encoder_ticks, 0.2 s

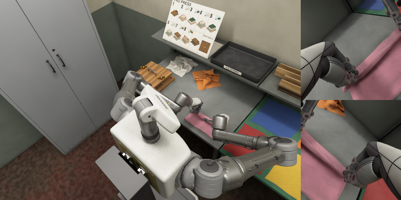R joints 67 37 -103 111 18 -66 104, 573 -23 840, 0 0 -100, 98 21 0, 0, tips 17 42 135, 27 52 135, 8 51 135, -11 47 60. L joints 47 54 -84 117 14 -60 83, 571 165 839, 0 0 -100, -98 21 0, 0, tips 17 -41 135, 26 -54 136, 7 -52 135, -11 -47 60. Torso joints 786. Base. Camera -159 -349 2050, 37 53 -76, 71 -69 -14
2813,2466,876,3313,2256,1297,3233,0,17,42,135,27,52,135,8,51,135,-11,47,60,2582,2668,1095,3380,2211,1364,2996,0,17,-41,135,26,-54,136,7,-52,135,-11,-47,60,786,0,0,2048

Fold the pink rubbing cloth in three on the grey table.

2793,2462,867,3315,2232,1289,3243,0,20,65,126,23,43,131,5,42,130,-11,46,61,2559,2661,1091,3379,2184,1363,3004,0,20,-65,126,22,-42,131,6,-43,130,-11,-46,60,787,0,0,2048
